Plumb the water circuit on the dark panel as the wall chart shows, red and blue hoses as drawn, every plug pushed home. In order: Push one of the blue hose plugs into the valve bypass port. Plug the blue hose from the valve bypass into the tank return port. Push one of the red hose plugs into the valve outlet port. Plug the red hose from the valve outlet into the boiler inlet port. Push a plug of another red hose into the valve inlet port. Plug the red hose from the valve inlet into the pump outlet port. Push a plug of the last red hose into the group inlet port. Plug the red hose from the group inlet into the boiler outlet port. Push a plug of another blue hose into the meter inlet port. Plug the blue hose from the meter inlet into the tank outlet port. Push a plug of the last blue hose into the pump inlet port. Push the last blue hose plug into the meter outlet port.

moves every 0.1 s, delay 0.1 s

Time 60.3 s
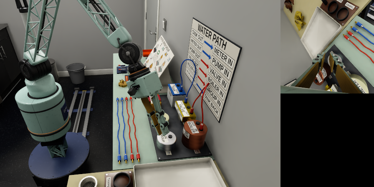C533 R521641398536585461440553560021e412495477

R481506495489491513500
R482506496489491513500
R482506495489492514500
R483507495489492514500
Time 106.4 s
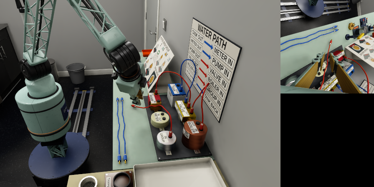C533 R497638449513587548534451580024e409497467

R498501509502502505500
R497503516502502509500
R496504521503503512500
R495506526503504516500
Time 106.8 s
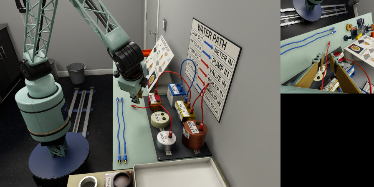C533 R496639454507587550541452578024e411498468

R494508527502504518500
R495510529502503519500
R495512527501503519500
R495513525500503519500
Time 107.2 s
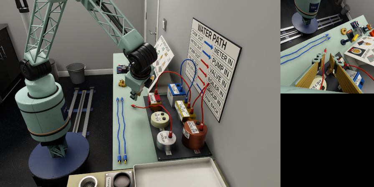C533 R493643466488585552557463574024e420502471

R495514524500502520500
R496516519499503519500
R497519514498503519500
R497518509497503517500
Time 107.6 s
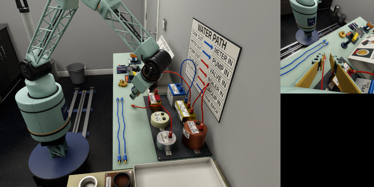C533 R491649475467579551568483571024e432510474

R499518506497502515500
R498513503498502510500
R500510501499501506500
R499504499500501503500
